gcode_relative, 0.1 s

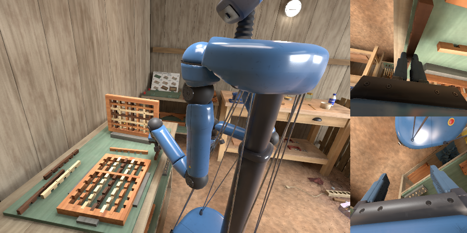R 185 -200 800, 0 0 -100, 0 100 0, 94. L 380 88 899, 25 -42 -87, 86 52 -1, 13. Base. Camera -228 745 1472, 56 -73 -38, -78 -62 6

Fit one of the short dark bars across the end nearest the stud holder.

T2 G91 G1 X-2.9 Y8.9 Z5.8 A1.1 B1.1 C3.5 S0.1
